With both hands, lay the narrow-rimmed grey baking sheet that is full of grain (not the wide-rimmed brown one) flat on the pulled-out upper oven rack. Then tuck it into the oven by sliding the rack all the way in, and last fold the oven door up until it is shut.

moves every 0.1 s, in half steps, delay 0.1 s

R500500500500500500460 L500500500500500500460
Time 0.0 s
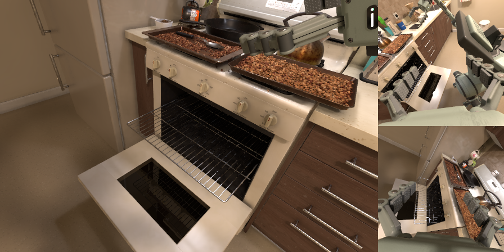C540 R533516326462537585578464551116e560562225 L396509314588544481477504403116e305555301

R503502503500500498460 L504502501502500500460
R508506508497502497460 L510506506504500499460
R521518520494502491500 L526518514512498499500
R535532535488504484460 L547530526520496499500
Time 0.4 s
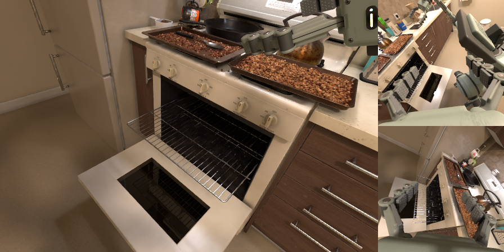C540 R534517328464539584578463551102e560562226 L397510315588544483477507403115e305555301

R548542548484506477460 L564538536527494500460
R556548555481508474460 L574546542531492499460
R559548558481510472463 L576548542533492499460
R559548558481510472500 L576548542534492498474
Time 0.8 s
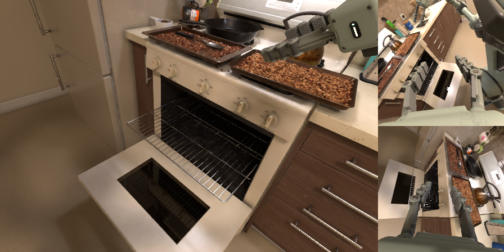C540 R545526338476555580573456553045e561560235 L412519323588546496482527406067e308557305

R561550558481508472500e501544629 L578548543534492498500
R563552559481508472500 L578546543534494498500
R561550560481510472500 L578548543534494498500
R559548558481510472500 L576548544534492496500
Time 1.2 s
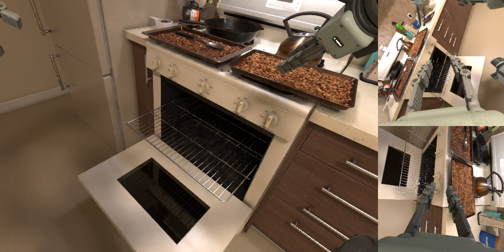C540 R560539353495571570565449556030e560568266 L431531333589544514487554417048e315561311

R559546558481510470500 L576546542534492496500
R559548558481510470500 L576548544534492498500
R559546558483510469500 L576548544534492498500
R561546558483510469500 L577548541534492498500
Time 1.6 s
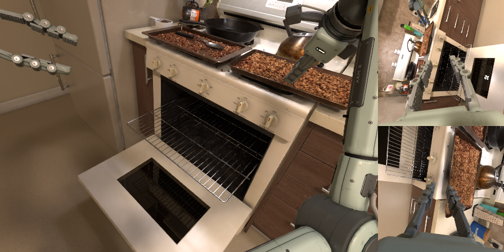C540 R572548364513579560558445560030e557569277 L446540342588538528491572431048e321563315

R558544554483508471500 L573544540532492497500e542516523
R553540549486508475500 L564540536528494498500e539516520
R539526536489506480500 L548530528522496499500
R523514521493504487500 L528518516514496499500
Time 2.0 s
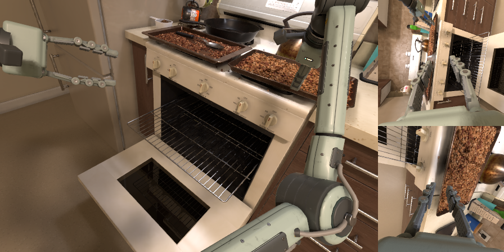C540 R583558376532582548551442564030e553568286 L461549350587529540495586449048e330567320

R511504510 L512508507
R505500503
R502500500501500498500
L500500500
